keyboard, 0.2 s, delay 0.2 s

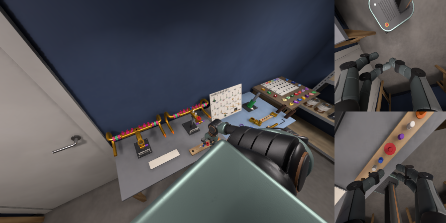R 316 803 400, 6 100 -3, 94 -7 -33, 25, tips 0 -22 145, 12 20 146, -12 21 146. L -300 750 -131, 3 100 0, 4 0 -100, 8, tips 0 6 144, 12 -33 146, -12 -5 145. Base. Head -38 47. Camera 1693, 0 73 68, 100 0 0

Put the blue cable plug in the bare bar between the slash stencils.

R> a5 f4 w6 L> x1
